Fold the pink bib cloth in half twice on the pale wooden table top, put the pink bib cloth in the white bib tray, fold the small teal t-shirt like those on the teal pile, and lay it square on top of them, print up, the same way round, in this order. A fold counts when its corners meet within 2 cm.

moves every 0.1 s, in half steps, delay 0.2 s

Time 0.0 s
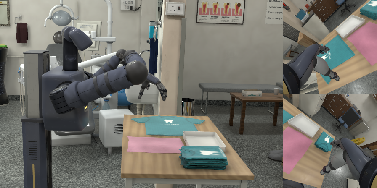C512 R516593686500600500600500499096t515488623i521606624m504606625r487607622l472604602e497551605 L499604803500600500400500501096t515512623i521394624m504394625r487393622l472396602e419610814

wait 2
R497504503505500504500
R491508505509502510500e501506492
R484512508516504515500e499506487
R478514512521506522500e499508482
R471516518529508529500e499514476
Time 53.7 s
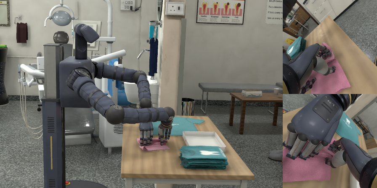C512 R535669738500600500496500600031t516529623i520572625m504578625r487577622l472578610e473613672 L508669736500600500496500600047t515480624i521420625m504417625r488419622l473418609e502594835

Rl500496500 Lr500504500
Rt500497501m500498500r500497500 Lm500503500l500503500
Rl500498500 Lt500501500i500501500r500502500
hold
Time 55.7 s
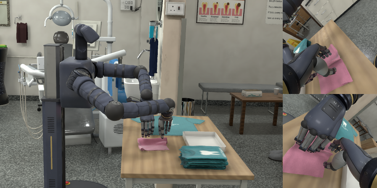C512 R534656734500600500497500600052t515514624i521580625m504580625r487581622l472583610e472606667 L510656740500600500496500600051t515486624i521420625m504420625r488419622l472417609e502586841

R483494467500502500500 L515494532
R479496466500502500500 L516494535500498500500
R479498466500502500500 L516496535
R479498468500502500500 L517498533500498500500e497490529
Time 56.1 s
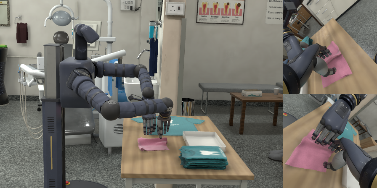C512 R531654727500600500499500600052t515514624i521580625m504580625r487581622l472583610e466605662 L513654747500600500494500600051t515486624i521420625m504420625r488419622l473417609e502586848

R485498474 L512500524500498500500e498490521
R488500482499502502500 L508500516500498500500e498498516
R493500491 L504502510e498502510
R499500497500500500500 Le500500500
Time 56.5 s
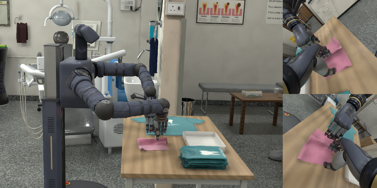C512 R527654721500600500501500600052t515514624i521580625m504580625r487581622l472583610e461604659 L516654753500600499493501600051t515486624i521420625m504420625r488419622l472417609e502585853

L500500500
hold
hold
hold
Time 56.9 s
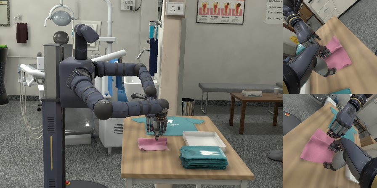C512 R526654720500600500501500600052t515514624i521580625m504580625r487581622l472583610e461604658 L517654754500600500492500600051t515486624i521420625m504420625r488419622l472417609e501584853

R498502499t500509500i500492500m500492500r500491500l500493500 L499502502t500491500i500508500m500508500r500509500l500508500
R497504501t500513500i500488500m500488500r500488500l500490500 L501504503t500488500i500512500m500512500r500512500l500512500
R496508500500498500500t500512500i500488500m500488500r500488500l500490500 L504508502t500488500i500512500m500512500r500513500l500512500
R496510500t500510500i500489500m500488500r500488500l500490499 L506512502500502500500t500490500i500513500m500512500r500512499l500512500
R495512502500498500500t500508500i500494500m500495500r500494500l500490500 L507514503t500492500i500506500m500505500r500506500l500505500
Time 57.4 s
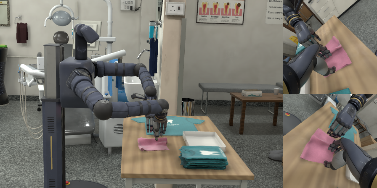C512 R526655720500600500501500600034t515522624i521571625m504572625r487572622l472575610e461604658 L517655754500600500492500600034t515477624i521429626m504428625r488429622l472426609e501585853

R493514501500498500500t500502500i500496500m500495500r500494500l500495500 L507514505t500499500i500506500m500505500r500505500l500505500
R493516501500498500500t500503500i500497500m500497500l501496500 L505514504500502500500t500498500m500503500r500502500l500503500
R494516500500496500500i500499500m500499500 L505516504t500501500i500502500m500501500
R496516500t501513496i500493498m500497498 L506516502500502500500t501491498i500505498m500502499
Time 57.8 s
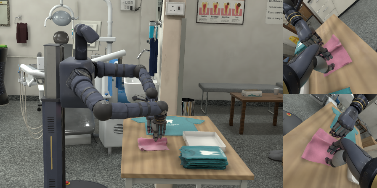C512 R525658720500600500499500600018t515530624i521563625m504563625r487563622l472566609e460605658 L518658755500600500493500600018t515470624i521438626m504437625r488437622l472434609e501588853

R496516500500498500500t500503500i500499500m500499500l500499500 L506516502t500498500i501500500m500501500
R496516500500498500500t501512496i499494498m500496499 L504516502500502500500t500494499i500503499m500502500
R497516501500498500500t499495502i500502501m500501501 L504516502t501488496i500506498m500504499
R498518499500498500500 L504516502t500499500i500501500m500501500
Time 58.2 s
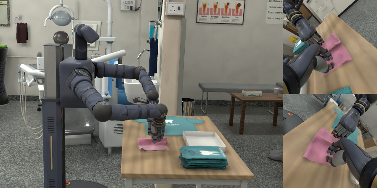C512 R524661720500600500497500600008t516537623i521559624m504561625r487561622l473564609e460606658 L520661755500600500495500600011t516466623i521441625m504439625r488438622l472437609e501591853

R498518499m500502501 L501516503t499505502i500496501m500499501
R498516499 L501516503
R500516500 L502516501
R500516500t500499500 L502516501
